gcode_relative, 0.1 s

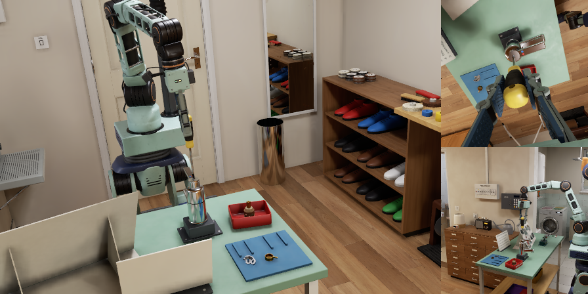R 536 39 364, 1 7 -100, -99 13 0, 31. Base. Camera 1865 -289 838, -88 29 -37, 34 94 -8

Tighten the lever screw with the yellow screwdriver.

G91 G1 X-1.0 Y0.4 Z0.0 A-0.2 B0.0 C-11.8 S22.6
